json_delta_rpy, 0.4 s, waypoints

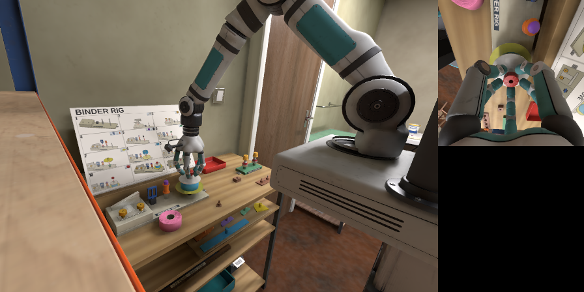R 548 143 113, 0 0 -100, 66 -75 0, 34, tips 0 -25 147, 24 -7 147, 15 21 147, -15 20 147, -24 -7 147. Base. Camera -32 563 458, 68 -66 -31, -68 -73 7

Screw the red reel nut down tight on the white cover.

{"arm": {"position": {"x": 0.4, "y": -0.4, "z": -0.1}, "rotation": {"roll": 0.0, "pitch": 0.1, "yaw": 47.8}, "grip": 0.22, "thumb": {"thumb_x": 0.0, "thumb_y": 0.1, "thumb_z": 0.1}, "index": {"index_x": 0.1, "index_y": -0.1, "index_z": 0.0}, "middle": {"middle_x": 0.2, "middle_y": 0.1, "middle_z": 0.0}, "ring": {"ring_x": -0.5, "ring_y": 0.1, "ring_z": 0.0}, "little": {"little_x": -0.1, "little_y": -0.1, "little_z": 0.0}}, "base": {"forward": 0.1, "left": -0.1, "turn_left": 0.0}}
